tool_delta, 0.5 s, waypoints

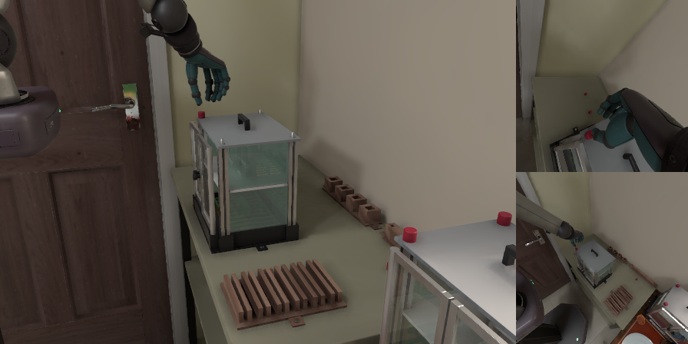R -135 216 1104, 3 100 4, 51 -5 86, 28, tips 15 25 124, 21 68 126, 4 69 126, -13 69 122, -28 71 109. Base. Camera 506, 0 35 94, 100 1 0

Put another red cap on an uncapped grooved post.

R510676590487495551501t500500500i500501500m500501500r500500500l500500500 B500500500
